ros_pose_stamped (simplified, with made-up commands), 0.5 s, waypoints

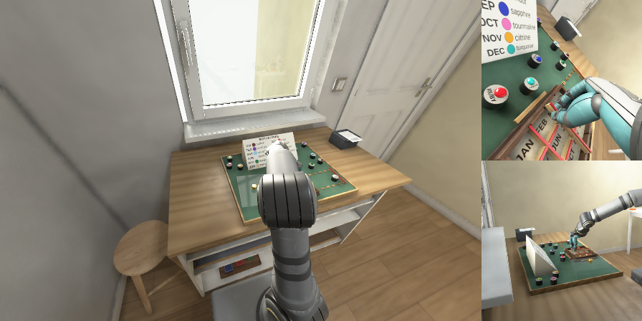R 456 -233 59, 3 -5 -100, 11 -99 5, 0, tips 12 33 104, 17 45 105, 3 44 105. Base. Camera 22 134 569, 75 -22 -63, -28 -96 0
pose: {position: {x: 0.4559, y: -0.2330, z: 0.0586}, orientation: {x: 0.998, y: 0.058, z: 0.014, w: 0.025}}
gripper: {position: 0.0000}
thumb: {thumb_x: 0.0124, thumb_y: 0.0331, thumb_z: 0.1038}
index: {index_x: 0.0171, index_y: 0.0446, index_z: 0.1046}
middle: {middle_x: 0.0032, middle_y: 0.0436, middle_z: 0.1053}
base: {forward: 0.0000, left: 0.0000, turn_left: 0.000}

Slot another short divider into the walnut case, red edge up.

pose: {position: {x: 0.4538, y: -0.2326, z: 0.0570}, orientation: {x: 0.998, y: 0.058, z: 0.018, w: 0.027}}
thumb: {thumb_x: 0.0126, thumb_y: 0.0431, thumb_z: 0.1001}
index: {index_x: 0.0169, index_y: 0.0393, index_z: 0.1024}
middle: {middle_x: 0.0033, middle_y: 0.0386, middle_z: 0.1027}
